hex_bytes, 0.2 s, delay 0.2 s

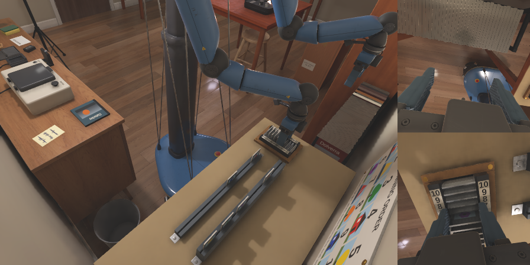R 380 692 627, 0 100 1, -69 1 -72, 49. L 672 534 834, 0 100 0, -70 0 -72, 94. Base. Camera 739, 4 73 68, 100 -5 0

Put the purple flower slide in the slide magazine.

8047FE7FD800800800569800800800800800800000800800800
